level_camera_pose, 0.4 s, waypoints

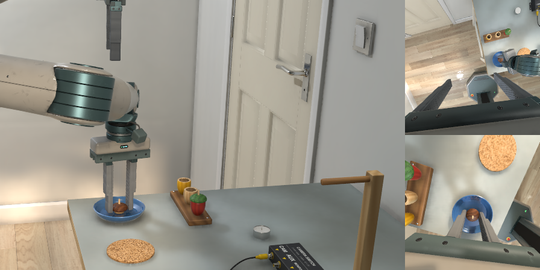R -161 648 1444, 0 100 0, -90 0 -45, 38. L -204 325 1652, 0 100 0, 19 0 -98, 128. Camera 673, 2 31 95, 100 -5 0
R460662611500600500410500455038 L449581663500600500519500402128

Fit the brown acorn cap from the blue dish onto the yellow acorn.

R466646616500600500410500455028
